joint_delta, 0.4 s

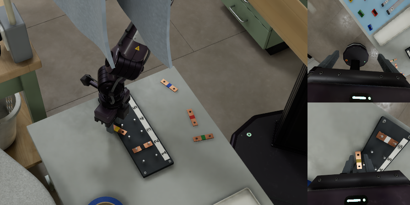R joints -49 121 -12 80 -26 28 34, 380 -607 28, 0 0 -100, -97 24 0, 27. L joints 122 3 -108 74 -84 35 158, 512 -16 309, 0 0 -100, 0 -100 0, 110. Torso joints 739. Camera 1119 -309 1278, -56 -14 -82, -28 96 3

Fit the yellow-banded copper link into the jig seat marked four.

R492499506497502499501500
